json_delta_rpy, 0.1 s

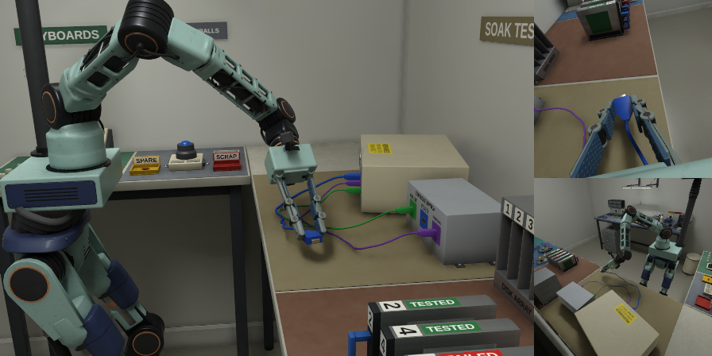R 543 -300 73, 15 -73 -67, -98 -21 1, 31. Camera 387 -1313 481, 7 96 -28, 100 -8 -3

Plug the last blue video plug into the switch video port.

{"arm": {"position": {"x": 12.6, "y": 3.8, "z": 4.1}, "rotation": {"roll": -0.1, "pitch": 0.1, "yaw": 5.5}, "grip": 0.01}}
